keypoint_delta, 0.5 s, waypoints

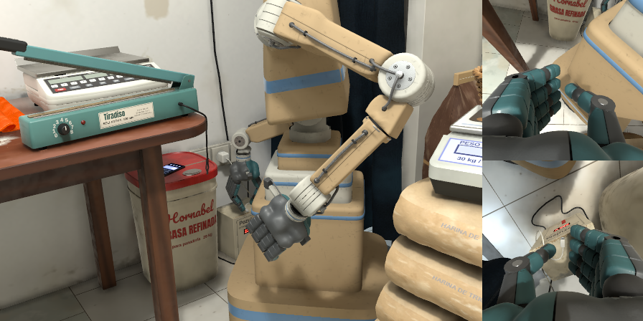R -23 874 2011, 1 100 0, -98 1 -19, 27, tips 0 -28 180, 43 25 183, 14 25 183, -14 25 183, -43 25 183. L 47 677 1296, -32 72 62, 80 -14 58, 7, tips 0 18 180, 43 -15 183, 14 -15 183, -14 -15 183, -43 -15 183. Camera 1120, -2 33 94, 100 5 0

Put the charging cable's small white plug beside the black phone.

R500515499495500500504500502t500500500i500500501m500500501r500500501l500500501 L500500500504499503497501497t500500500i500500500m500500500r500500500l500500500
